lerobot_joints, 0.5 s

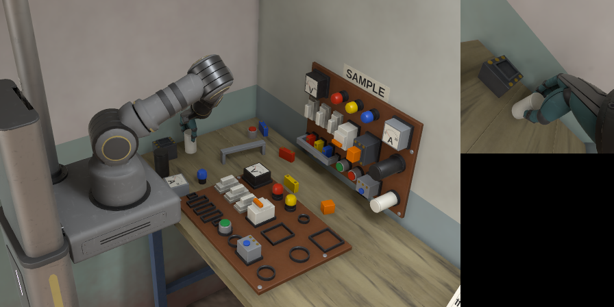R joints 16 62 52 101 -23 21 -57, 414 286 63, -1 0 -100, 1 100 0, 29, tips 13 17 104, 18 59 105, 3 59 105. Torso joints 590. Base. Camera -361 -1138 1081, 45 70 -56, 84 -54 0
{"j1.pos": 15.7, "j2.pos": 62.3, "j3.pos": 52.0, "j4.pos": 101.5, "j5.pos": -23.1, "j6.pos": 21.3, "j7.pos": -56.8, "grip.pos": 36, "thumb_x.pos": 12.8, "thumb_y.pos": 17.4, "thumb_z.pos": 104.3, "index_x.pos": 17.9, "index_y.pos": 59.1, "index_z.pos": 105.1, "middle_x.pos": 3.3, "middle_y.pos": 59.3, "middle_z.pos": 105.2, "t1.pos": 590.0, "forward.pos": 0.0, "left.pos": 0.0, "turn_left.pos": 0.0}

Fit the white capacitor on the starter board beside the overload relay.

{"j1.pos": 36.3, "j2.pos": 49.6, "j3.pos": 57.6, "j4.pos": 118.1, "j5.pos": -18.5, "j6.pos": 16.8, "j7.pos": -54.5, "grip.pos": 18, "thumb_x.pos": 14.8, "thumb_y.pos": 44.4, "thumb_z.pos": 95.3, "index_x.pos": 16.8, "index_y.pos": 41.4, "index_z.pos": 100.1, "middle_x.pos": 3.7, "middle_y.pos": 49.8, "middle_z.pos": 102.2, "t1.pos": 590.0, "forward.pos": -0.2, "left.pos": 0.1, "turn_left.pos": 0.0}
